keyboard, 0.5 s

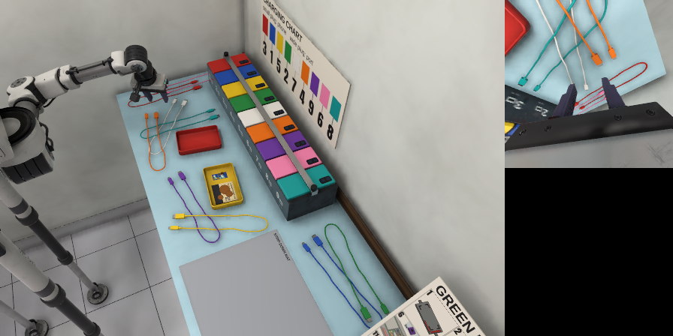R -343 907 1063, 6 95 30, -99 2 13, 47. Base. Camera 1799, 0 78 63, 100 1 0

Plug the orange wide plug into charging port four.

> a19 f41 s2 q18 x21
